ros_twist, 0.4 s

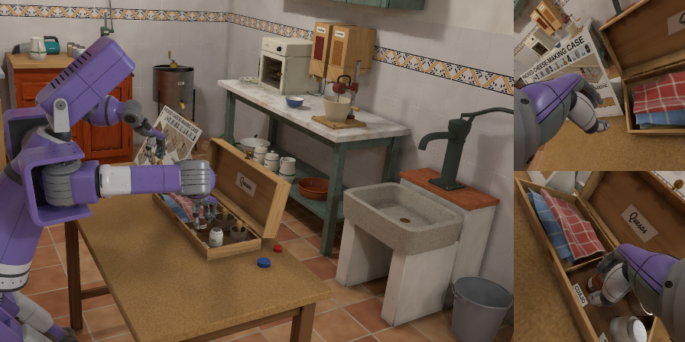R 552 26 52, 0 0 -100, 83 56 0, 44, tips 15 17 124, 24 75 125, 6 77 125, -10 42 61. L 515 393 173, 0 0 -100, -92 -40 0, 36, tips 15 -21 124, 21 -72 126, 4 -72 126, -12 -73 121. Base. Camera -151 -1452 877, 49 80 -35, 86 -50 8

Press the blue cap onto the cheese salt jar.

right_twist: {linear: {x: 0.001, y: -0.003, z: 0.055}, angular: {x: 0.00, y: 0.00, z: 0.00}}
right_gripper: {position: 0.044}
right_thumb: {thumb_x: 0.000, thumb_y: 0.000, thumb_z: 0.000}
right_index: {index_x: 0.000, index_y: 0.000, index_z: 0.000}
right_middle: {middle_x: 0.000, middle_y: 0.000, middle_z: 0.000}
right_ring: {ring_x: 0.000, ring_y: -0.002, ring_z: 0.007}
left_twist: {linear: {x: 0.000, y: 0.000, z: 0.000}, angular: {x: 0.00, y: 0.00, z: 0.00}}
left_gripper: {position: 0.036}
left_thumb: {thumb_x: 0.000, thumb_y: 0.000, thumb_z: 0.000}
left_index: {index_x: 0.000, index_y: 0.000, index_z: 0.000}
left_middle: {middle_x: 0.000, middle_y: 0.000, middle_z: 0.000}
left_ring: {ring_x: 0.000, ring_y: 0.000, ring_z: 0.000}
cmd_vel: {linear: {x: 0.000, y: 0.000}, angular: {z: 0.000}}
